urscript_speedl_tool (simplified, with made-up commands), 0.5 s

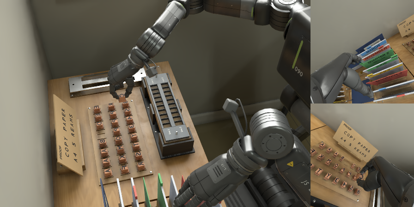R -110 874 807, -1 100 -1, -97 -1 -23, 6, tips 15 32 124, 16 61 125, 7 45 63, -10 43 56, -22 42 50. L 106 691 343, 0 100 0, 93 -1 37, 96, tips 15 12 123, 21 -106 124, 4 -106 125, -13 -107 122, -28 -104 102. Base. Camera 1015, 0 75 66, 100 -1 0

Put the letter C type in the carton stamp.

right: speedl(in_tool([-0.114, -0.198, 0.003, 0.00, 0.00, 0.00]), a=5)
right: rq_move(255)
right: set_thumb([0.000, 0.000, 0.000])
right: set_index([0.000, 0.000, 0.000])
right: set_middle([0.000, 0.000, 0.000])
right: set_ring([0.000, 0.000, 0.000])
right: set_little([0.000, 0.000, 0.000])
left: speedl(in_tool([0.001, 0.000, 0.000, 0.00, 0.00, 0.00]), a=5)
left: rq_move(0)
left: set_thumb([0.000, 0.000, 0.000])
left: set_index([0.000, 0.000, 0.000])
left: set_middle([0.000, 0.000, 0.000])
left: set_ring([0.000, 0.000, 0.000])
left: set_little([0.000, 0.000, 0.000])
set_base([0.000, 0.000, 0.000])
